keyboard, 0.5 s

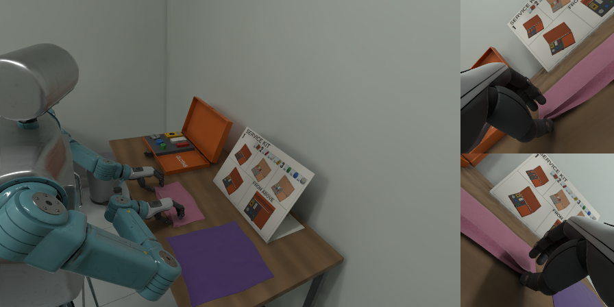R -126 705 773, 43 87 25, 75 -50 44, 26, tips 15 27 124, 21 69 126, 4 68 126. L -234 706 958, 43 87 25, -75 50 -44, 26, tips 15 -28 124, 22 -69 127, 4 -69 126. Base. Camera 730, 6 47 88, 99 -12 0

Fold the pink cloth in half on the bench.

R> d2 r24 s6 j1 z19 thumb 0 -3 0 middle 0 6 1 L> d5 r24 s3 j1 z20 thumb 1 5 0 index 0 -3 -1 middle 0 -3 0
